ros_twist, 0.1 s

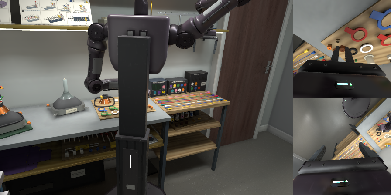R 287 -364 505, 0 0 -100, 19 98 0, 110. L 408 20 75, 34 -5 -94, 15 99 0, 18. Base. Camera -996 -175 661, 93 11 -36, 13 -99 3

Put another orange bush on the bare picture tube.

right_twist: {linear: {x: 0.000, y: 0.000, z: 0.000}, angular: {x: 0.00, y: 0.00, z: 0.00}}
right_gripper: {position: 0.110}
left_twist: {linear: {x: -0.097, y: 0.199, z: 0.021}, angular: {x: 0.00, y: 0.00, z: 0.27}}
left_gripper: {position: 0.000}
cmd_vel: {linear: {x: 0.000, y: 0.000}, angular: {z: 0.00}}
